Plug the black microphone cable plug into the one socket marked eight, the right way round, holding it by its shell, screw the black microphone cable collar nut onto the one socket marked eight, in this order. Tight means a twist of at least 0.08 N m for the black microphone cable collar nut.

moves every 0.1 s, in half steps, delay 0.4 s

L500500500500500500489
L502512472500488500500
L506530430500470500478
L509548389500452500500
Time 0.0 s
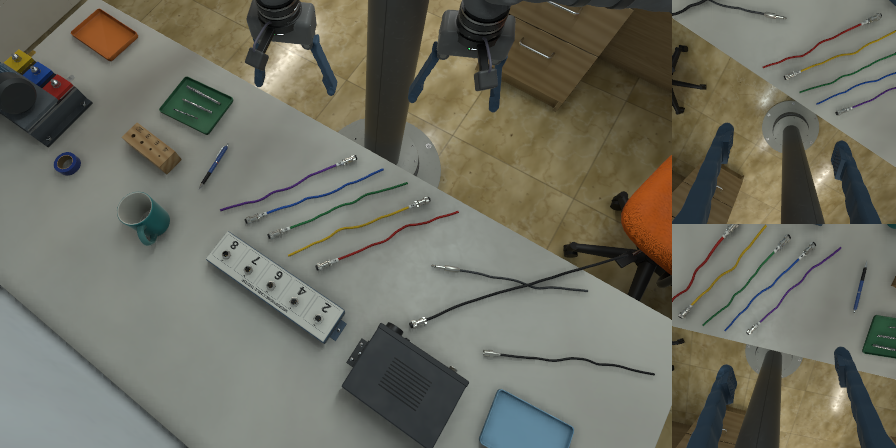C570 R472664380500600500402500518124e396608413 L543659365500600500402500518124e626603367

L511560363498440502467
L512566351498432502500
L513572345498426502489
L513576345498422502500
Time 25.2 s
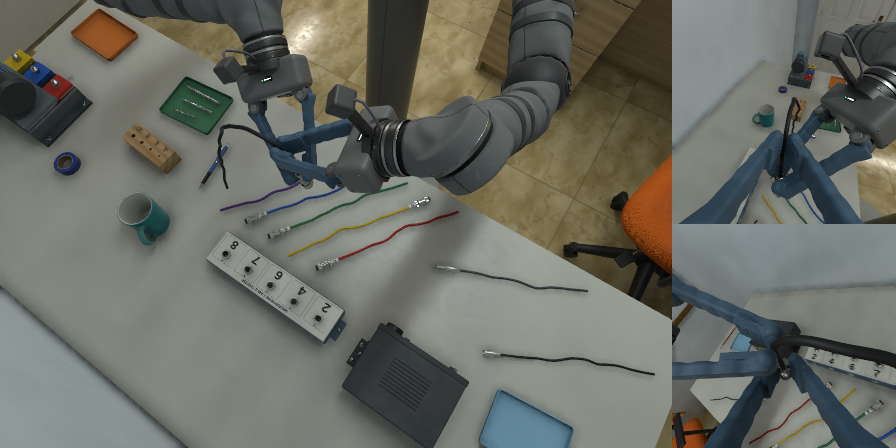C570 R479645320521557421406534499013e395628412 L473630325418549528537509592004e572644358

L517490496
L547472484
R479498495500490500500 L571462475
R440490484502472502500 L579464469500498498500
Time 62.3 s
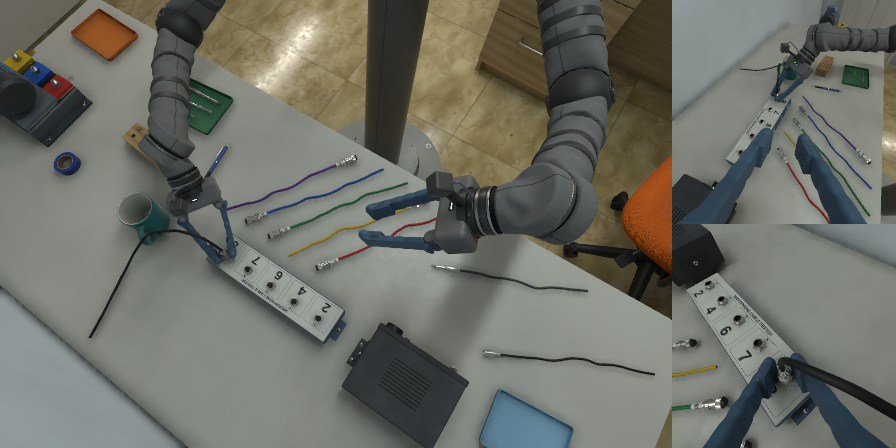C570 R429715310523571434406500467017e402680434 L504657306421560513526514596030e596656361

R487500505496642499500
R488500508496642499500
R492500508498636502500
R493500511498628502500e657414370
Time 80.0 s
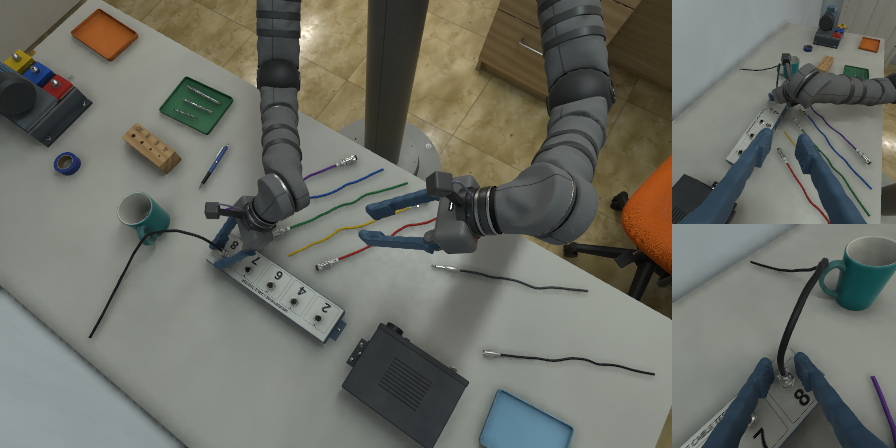C570 R424715311436571471459501591028e454693409 L504657307421560513526514596030e596656361

R516500504500368498500e341398558
R508500508501376496500e382404531
R502498509498394498500
R497496505497416497500
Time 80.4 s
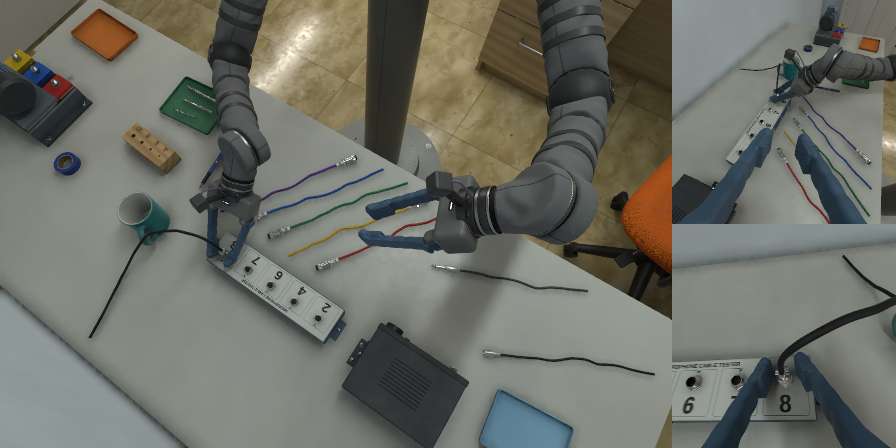C570 R426715309472571435408499538027e422694428 L504657307421560513526514596030e596656361

R496496501495444497500 L500500500
R494496499497468497500
hold
R498496498
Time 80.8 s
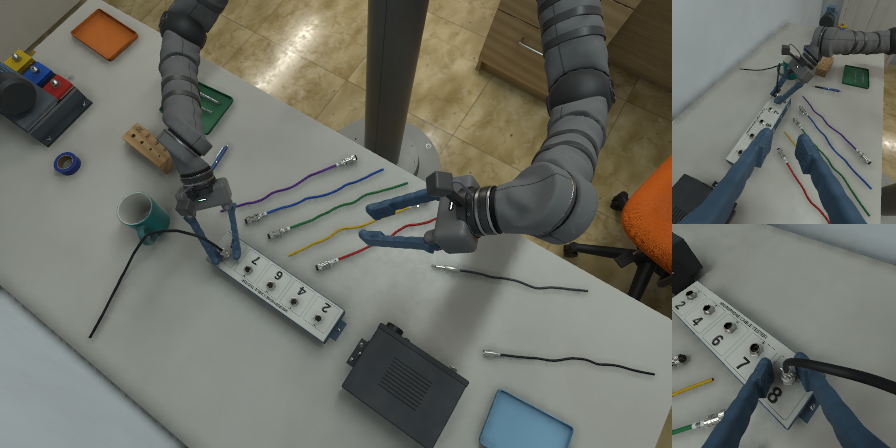C570 R430715310520573434404500471027e402680434 L504657307421560513526514596030e596656361

L500500500
hold
R498500500500500500485
R498500500500510500500
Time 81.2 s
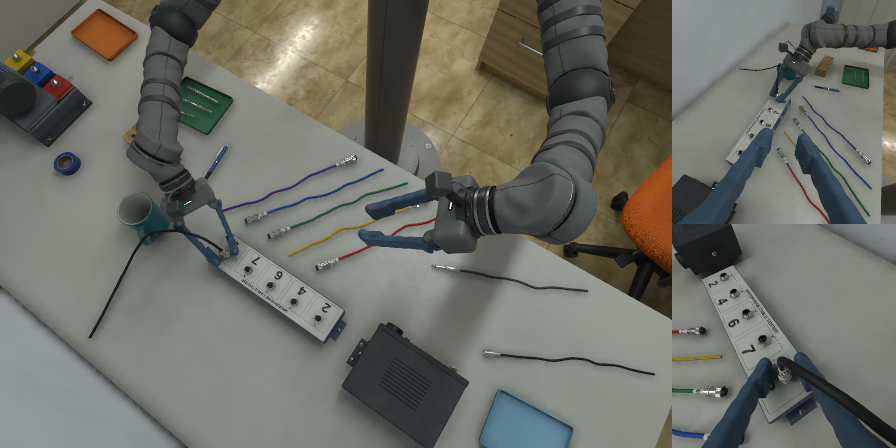C570 R429715310536571440414500448028e400676433 L504657307421560513526514596030e596656361

R498500500500526500500 L500500500
R498502500500552500500e515534522
R492502498500578500500e547566521
R490502498500600500500e577584505
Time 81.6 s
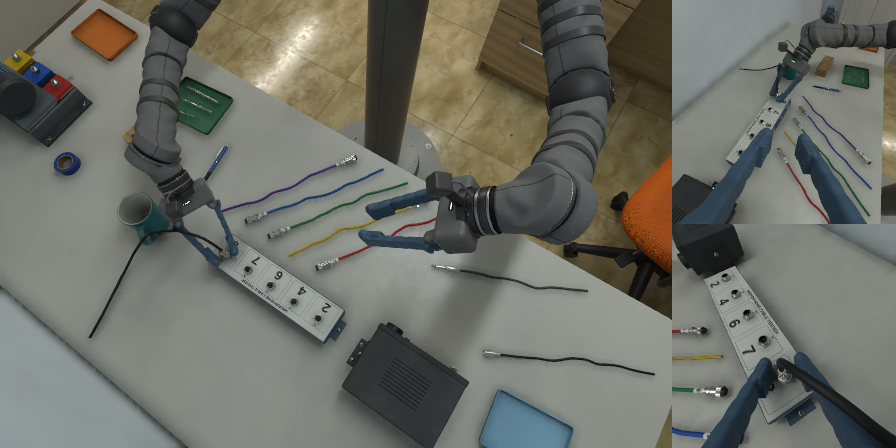C570 R429715310537571440415500448027e400676432 L504657307421560513526514596030e596656361

R488504499500618498493e609592480
R487502501498630498504
R487502503497638497500
R487502505496640499500
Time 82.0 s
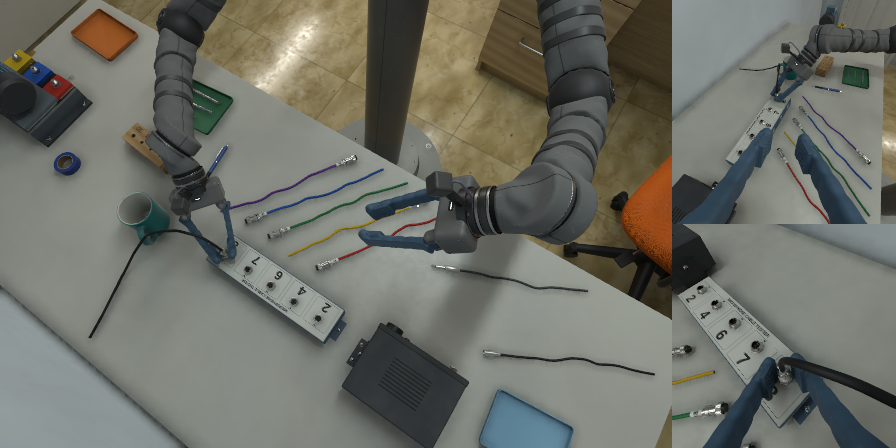C570 R429715310518571432403499474017e402680435 L504657307421560513526514596030e596656361

R487502505496642499500
R488502508498640500500e703476374
R491502510498632502500e677436370
R496500509500622502500e642400371
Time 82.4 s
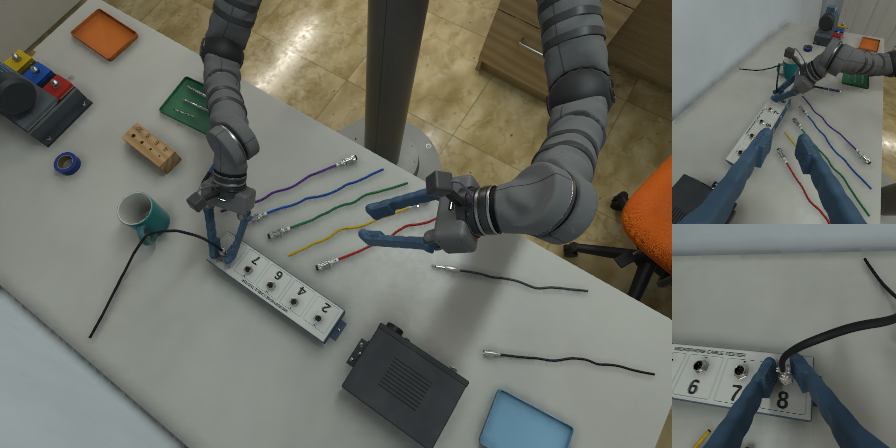C570 R427715310470571437409499542017e422694429 L504657307421560513526514596030e596656361

R502500511500602502500
R506500508500578502511
R513498505500538502500
R515498499500496500500
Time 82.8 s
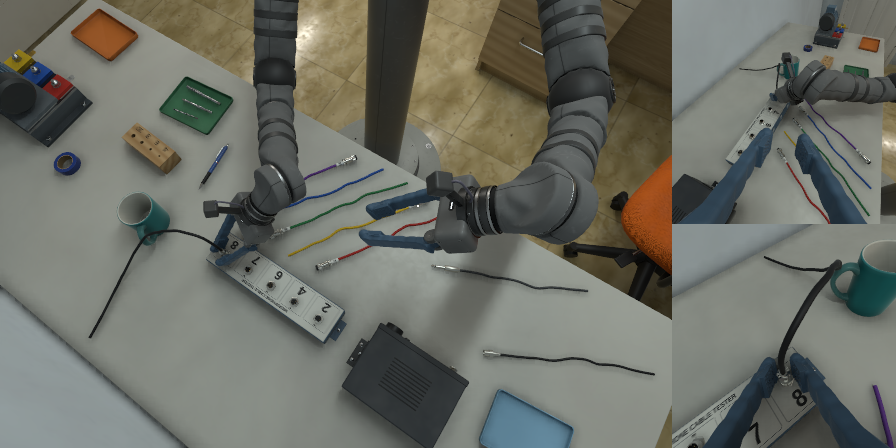C570 R425715311435571475464500593017e454694410 L504657307421560513526514596030e596656361

R513498495498452498500
R508500494498420498500e429604595
R500502492500396500500e385608619
R504502491500378500500e343588630
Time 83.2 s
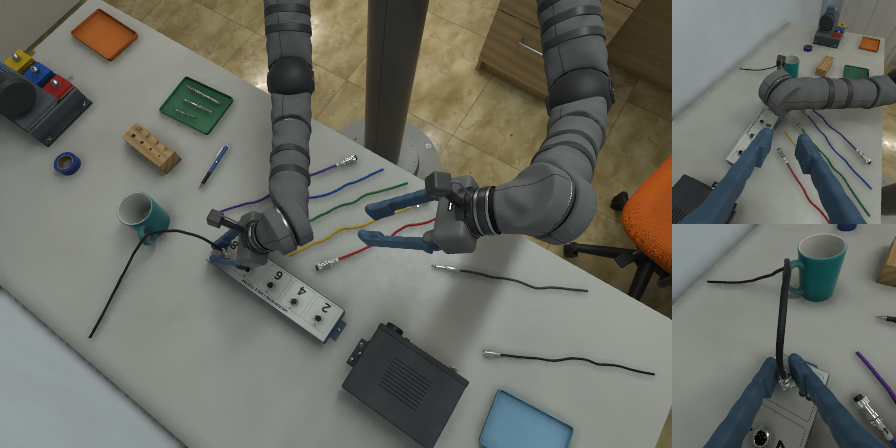C570 R423715312429570502503500600014e467678394 L504657307421560513526514596030e596656361

R512502491502366500500e313556634
R516500493502358500500e292516631
R519500496500356500500e286476621
R518500500500356500500
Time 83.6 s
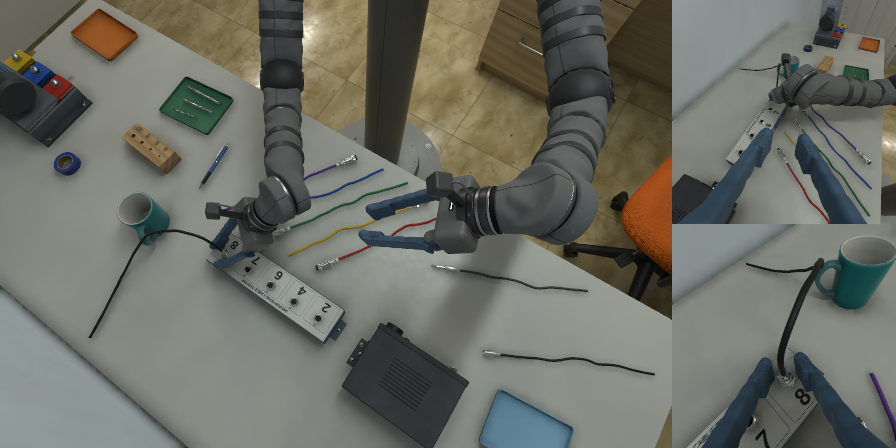C570 R424715311435571473463501593027e459691405 L504657307421560513526514596030e596656361

R518500502500360498500
R515500506500366498500e349400550
R508498508498378498500e390406522
R502498509498400498500
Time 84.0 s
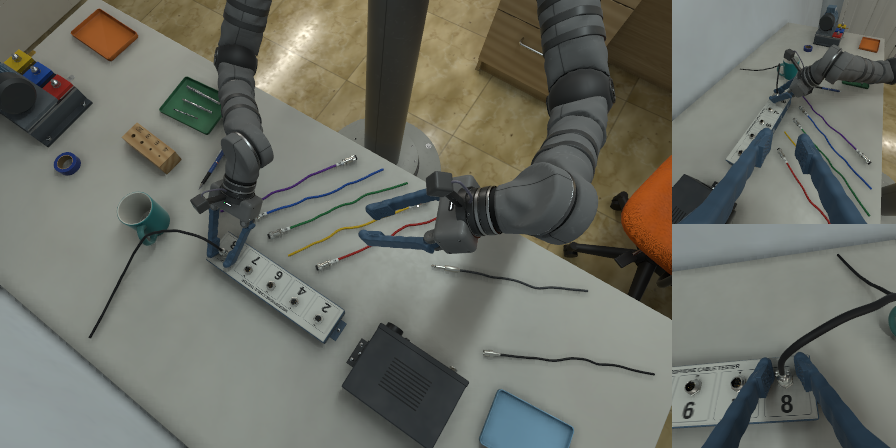C570 R426715309470571436409499542027e430697425 L504657307421560513526514596030e596656361

R496496507498426498486
R495496503498468498500
R494498501498508498500e499502506
R495500497500552500500e531546515
